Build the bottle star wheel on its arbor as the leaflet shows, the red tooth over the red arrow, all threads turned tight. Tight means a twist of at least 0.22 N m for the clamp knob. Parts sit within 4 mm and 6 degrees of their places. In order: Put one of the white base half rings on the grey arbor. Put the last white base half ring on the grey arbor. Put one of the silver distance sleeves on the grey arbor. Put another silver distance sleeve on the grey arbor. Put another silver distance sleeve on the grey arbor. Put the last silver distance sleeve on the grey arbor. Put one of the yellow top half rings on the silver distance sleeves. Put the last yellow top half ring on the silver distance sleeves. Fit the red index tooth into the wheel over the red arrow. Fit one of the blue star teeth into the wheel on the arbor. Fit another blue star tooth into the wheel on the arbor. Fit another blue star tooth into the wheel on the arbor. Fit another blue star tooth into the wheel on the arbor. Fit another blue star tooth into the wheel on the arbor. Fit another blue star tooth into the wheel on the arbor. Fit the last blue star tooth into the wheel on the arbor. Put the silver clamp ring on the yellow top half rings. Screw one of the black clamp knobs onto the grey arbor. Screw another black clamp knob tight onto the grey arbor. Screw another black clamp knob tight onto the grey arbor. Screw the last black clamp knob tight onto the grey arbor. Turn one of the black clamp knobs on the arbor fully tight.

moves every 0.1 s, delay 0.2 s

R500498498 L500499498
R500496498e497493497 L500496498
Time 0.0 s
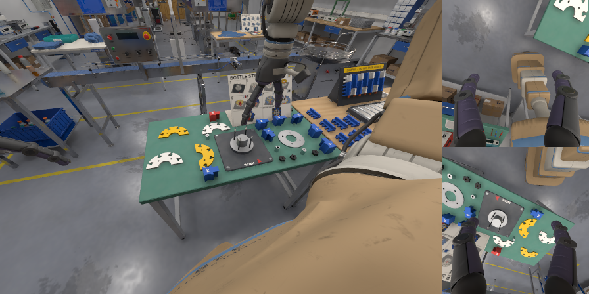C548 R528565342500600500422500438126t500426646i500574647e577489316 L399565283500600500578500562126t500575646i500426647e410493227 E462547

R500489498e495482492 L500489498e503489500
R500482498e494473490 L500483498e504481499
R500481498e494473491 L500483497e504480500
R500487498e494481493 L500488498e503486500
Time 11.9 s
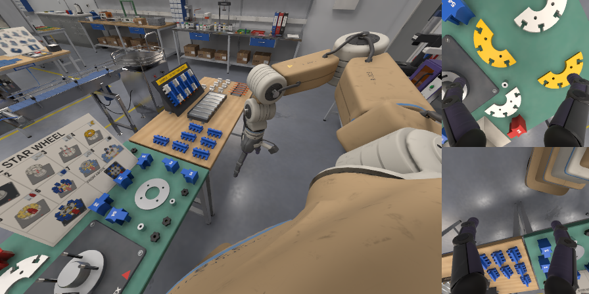C548 R524618335500600500435500424126t500426646i500574647e572530341 L349622204512597481416499446126t500594633i500407634e372529179 E462547

hold
hold
hold
hold
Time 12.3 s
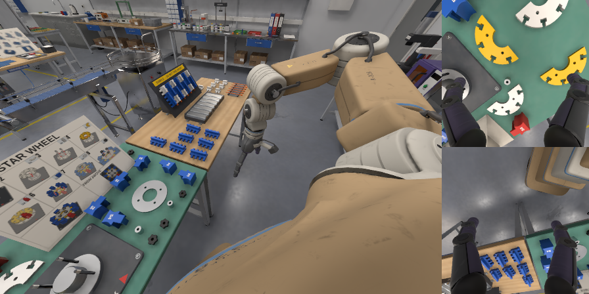C548 R524618336500600500435500424126t500426646i500574647e573530342 L349623204512597481416500446126t500594633i500407634e372529182 E462547

hold
hold
E504501
E522503
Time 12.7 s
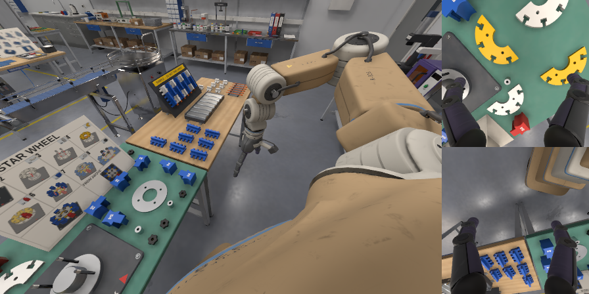C548 R524618336500600500435500424126t500426646i500574647e573530342 L349622204512597481416500446126t500594633i500407634e372529181 E462547

E551507
E585512
E614516
E631518
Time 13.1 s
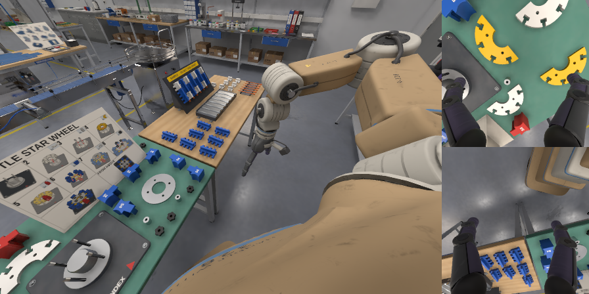C549 R537617332500600500426500433126t500426646i500574647e586530332 L347622223510597480410500456126t500594633i500407634e367529198 E469548

E635519
E624517
E599514
E563509
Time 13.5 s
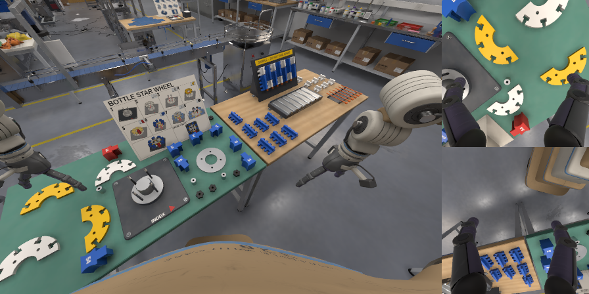C554 R586616298500600500402500481126t500426646i500574647e628528272 L367620304498597478400500510126t500594633i500407634e371527272 E501552

hold
hold
hold
hold
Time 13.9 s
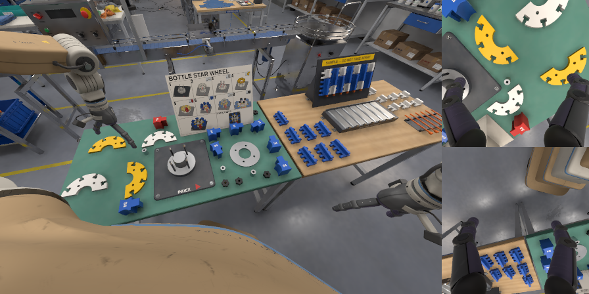C556 R601615272500600500400500509126t500426646i500574647e635527236 L392620338492597479407500537126t500594633i500407634e387526306 E517554

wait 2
L492504492500497500500
L483511485500493500500
L473518478500488500500
L466522473501485500500
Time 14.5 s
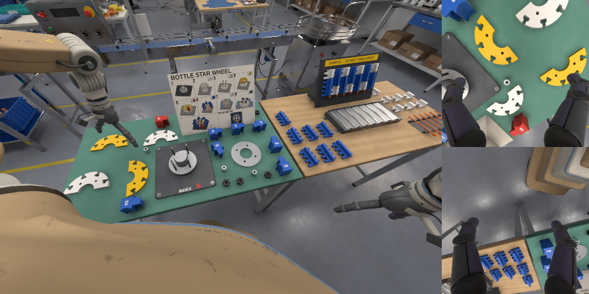C556 R602615271500600500400500510126t500426646i500574647e635527234 L392620337492597479407500536126t500594633i500407634e387527306 E517554

L462525469501484500500e472523474
L462525469500484500500e475527474
L461526468500483500500e481522475
L462525469501484500500e484517476
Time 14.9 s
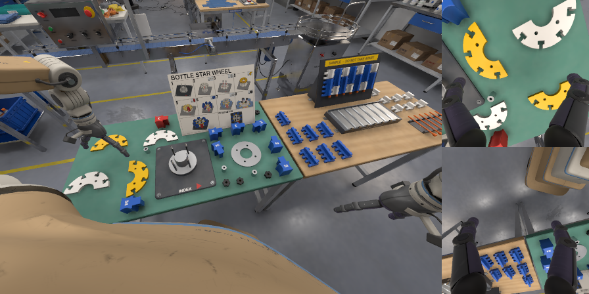C556 R602615271500600500400500510126t500426646i500574647e635527235 L379630327496598478401500516126t500594633i500407634e376534296 E517554

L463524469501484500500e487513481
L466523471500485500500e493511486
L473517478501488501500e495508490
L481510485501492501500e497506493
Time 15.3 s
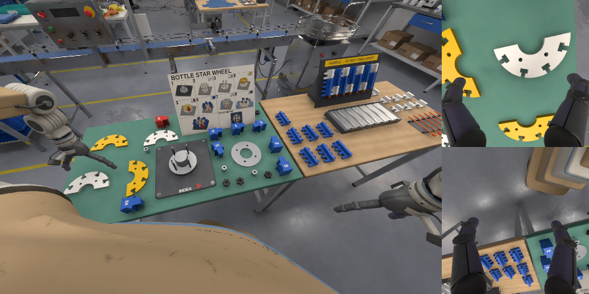C556 R602615272500600500400500510126t500426646i500574647e635527235 L361644312503597478401501488126t500594633i500407634e368544285 E517554

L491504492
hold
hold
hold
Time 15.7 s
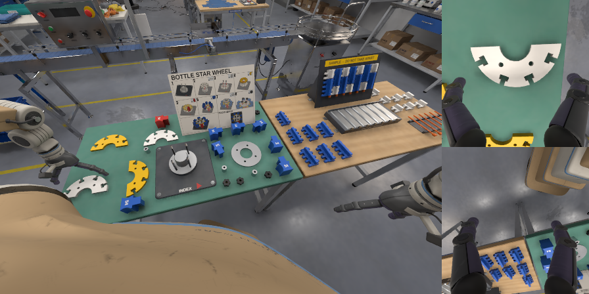C556 R602615272500600500400500510126t500426646i500574647e635527235 L354648307505598479402500478126t500593633i500407634e368545283 E517554

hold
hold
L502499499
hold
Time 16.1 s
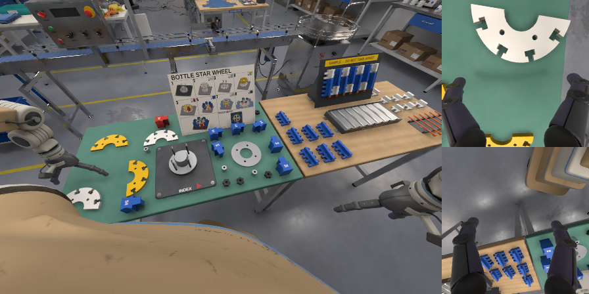C556 R602615272500600500400500510126t500426646i500574647e635527235 L354648307505598479402500478126t500593633i500407634e367545282 E517554

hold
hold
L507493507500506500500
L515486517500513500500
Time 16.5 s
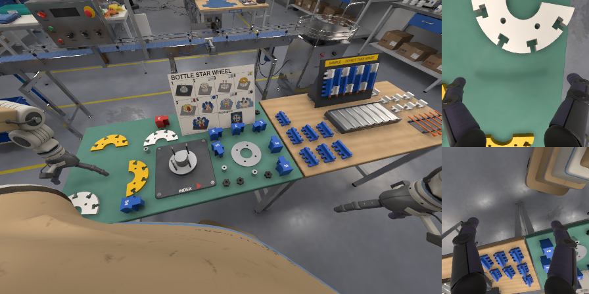C556 R602615272500600500400500510126t500426646i500574647e635527235 L354648307505598479402500478126t500593633i500407634e367545282 E517554

L524479528500520500500
L529475535500525500500
L532473538500528500500
L533472539500529500500
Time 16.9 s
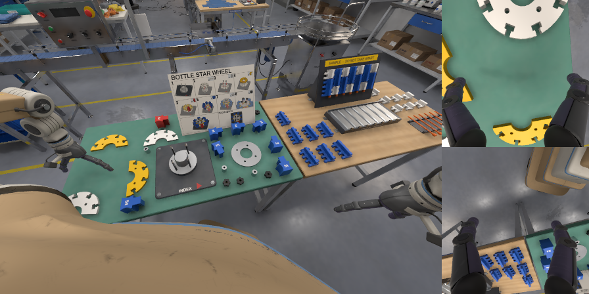C556 R602615272500600500400500510126t500426646i500574647e635527235 L361642316500598478400500501126t500593633i500407634e369544286 E517554

L534471541500530500500e528486534
L532472539500530501500e533482535
Re500500501 L531472538500529501500e535482531
L530475535500526500500
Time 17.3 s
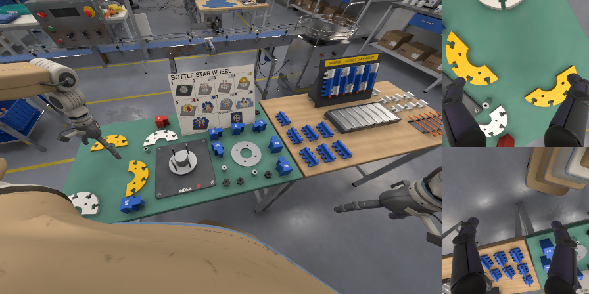C556 R602615272500600500400500510126t500426646i500574647e635527235 L374631334491598481410500544126t500593633i500407634e378540298 E517554

L523479527500521500500
L517484519500515500500
L508492508
L502497502500502500500
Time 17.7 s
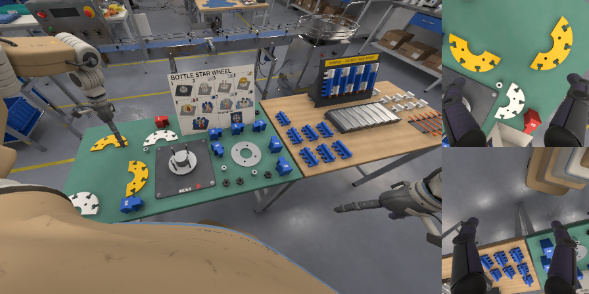C556 R602615271500600500400500510126t500426646i500574647e635527234 L385621348485598485431500572126t500593633i500407634e390533309 E517554

hold
L500499498
B501499501
B504492507
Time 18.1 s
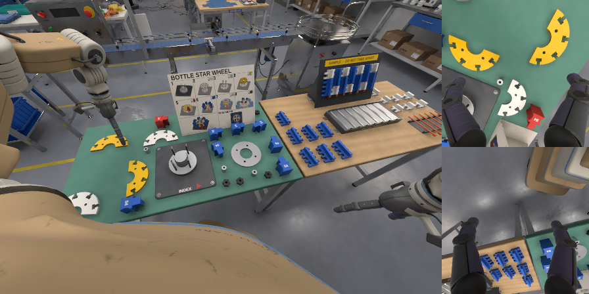C556 R602615271500600500400500510126t500426646i500574647e635527234 L386620350484598485434501575126t500593633i500407634e393532311 E517554

B510479518
B518466529
B524457537
B525453541
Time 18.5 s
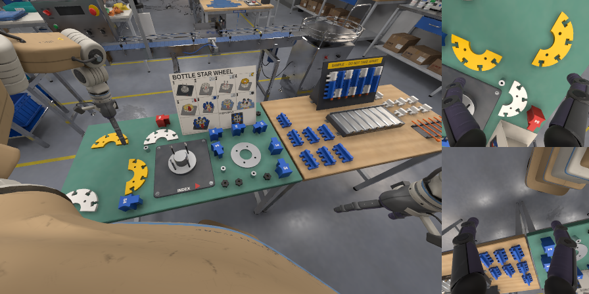C556 R603615272500600500400500510126t500426646i500574647e635528233 L387621350485598485434501575126t500593633i500407634e394532313 E517554

B524455540
B521462534
B514474523
B506488510
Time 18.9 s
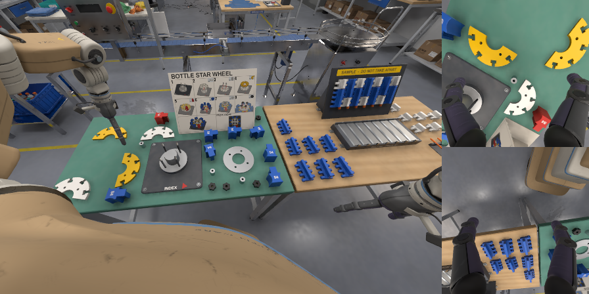C556 R601615271500600500400500510126t500426646i500574647e632527232 L386620350484598485434500575126t500593633i500407634e391532312 E517554

hold
hold
hold
hold
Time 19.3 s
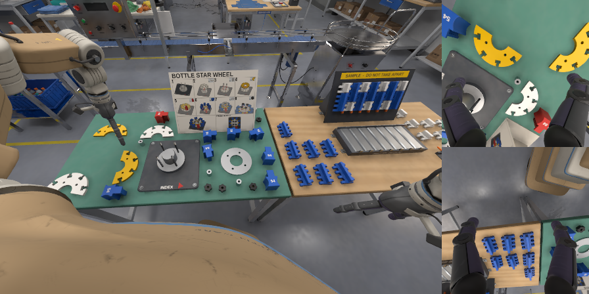C556 R601615271500600500400500510126t500426646i500574647e635527235 L386620350484598485434501575126t500593633i500407634e392532311 E517554

hold
hold
hold
L491503491500497500500
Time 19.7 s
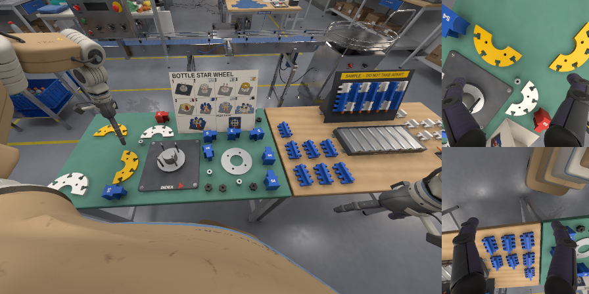C556 R602615271500600500400500510126t500426646i500574647e635527234 L386620350484598485434501575126t500593633i500407634e393532311 E517554

L482509482500493500500
L471514473500489500500
L464517468500486500500
L459520465501484500500
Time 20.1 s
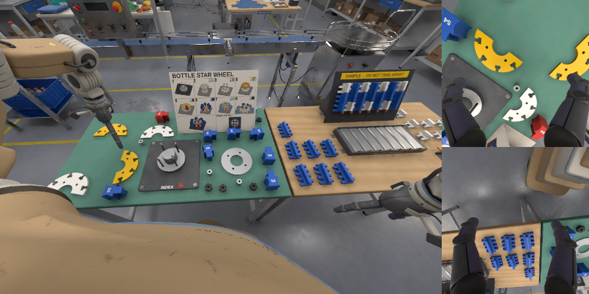C556 R602615271500600500400500510126t500426646i500574647e635527234 L381623345485598484429501570126t500593633i500407634e389534309 E517554

L459521464501484500500
L458521463500483500500
L459520463500484500500
L460520463500484501500
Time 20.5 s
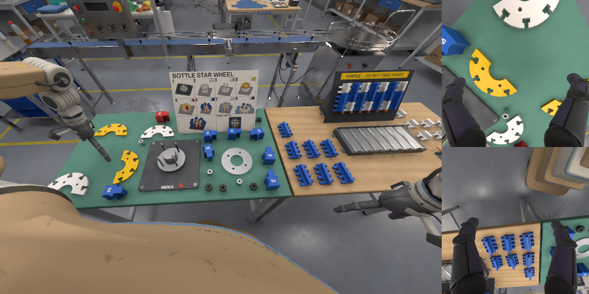C556 R602615271500600500400500510126t500426646i500574647e635527235 L364633330489598481414501552126t500593633i500407634e377538298 E517554

L461519464500484501500
L460519464501484501500
L463517467501486501500
L470513473501489500500
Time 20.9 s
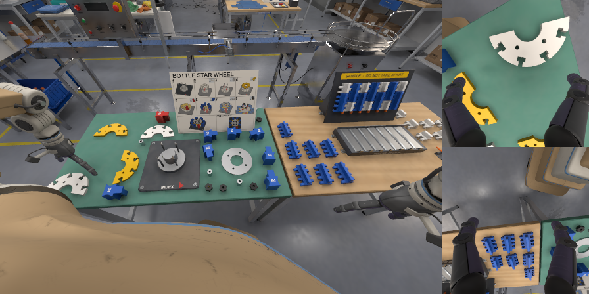C556 R602615272500600500400500510126t500426646i500574647e635527235 L347642315494598479404500529126t500593633i500407634e371543289 E517554

L480509482501492500500
L491503490
L497500496500499501500
hold
